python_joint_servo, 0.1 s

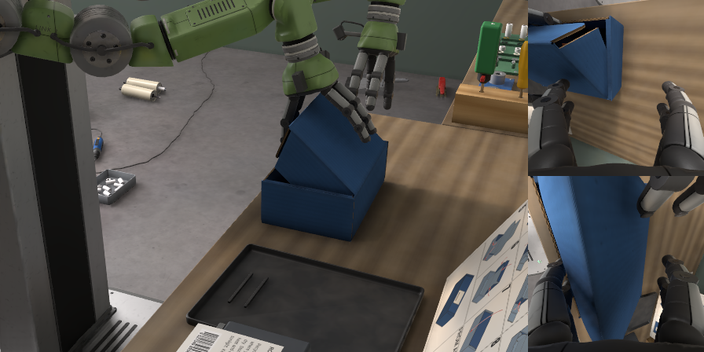R joints -35 -20 82 45 24 -110 70, 505 36 877, 34 -1 -94, 94 -1 34, 126, tips 18 -74 147, 18 74 147, -18 74 147, -18 -74 147. L joints 9 -5 81 28 71 -135 -44, 540 188 893, 1 -34 -94, 1 94 -34, 126, tips 19 74 147, 18 -74 147, -18 -74 146, -18 74 146. Torso joints 677. Base. Camera 835 -1090 1409, -33 82 -46, 93 38 1
right.servo_j([-0.606, -0.342, 1.428, 0.782, 0.424, -1.927, 1.213])
right.gripper.move(0.126)
right.move_thumb(0.018, -0.074, 0.147)
right.move_index(0.018, 0.074, 0.147)
right.move_middle(-0.018, 0.074, 0.147)
right.move_ring(-0.018, -0.074, 0.147)
left.servo_j([0.164, -0.083, 1.407, 0.496, 1.232, -2.350, -0.775])
left.gripper.move(0.126)
left.move_thumb(0.019, 0.074, 0.147)
left.move_index(0.018, -0.074, 0.147)
left.move_middle(-0.018, -0.074, 0.146)
left.move_ring(-0.018, 0.074, 0.146)
torso.move(0.677)
base.move(0.000, 0.000, 0.000)

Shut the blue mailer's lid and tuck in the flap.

right.servo_j([-0.605, -0.339, 1.424, 0.781, 0.420, -1.922, 1.211])
right.move_thumb(0.018, -0.073, 0.147)
right.move_ring(-0.018, -0.073, 0.147)
left.servo_j([0.169, -0.158, 1.420, 0.535, 1.223, -2.337, -0.797])
left.move_index(0.018, -0.074, 0.146)
